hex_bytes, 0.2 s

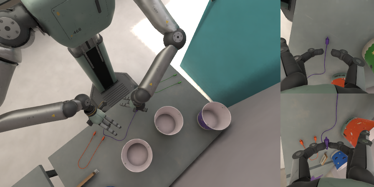R -208 907 127, 32 87 -38, 84 -44 -30, 5, tips 0 -12 129, 23 91 139, 0 10 131, -23 91 138. L -27 970 254, -5 100 2, 92 5 -39, 17, tips 0 19 129, 23 -102 129, 0 -17 130, -23 -102 129. Base. Camera 1029, -1 94 34, 100 1 0

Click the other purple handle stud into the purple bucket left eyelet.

7828047D6800800800FFF80080D8008008008008007F37F38007F18077C97F78E5800800800DC9800800800800800800800800800800800800800800800
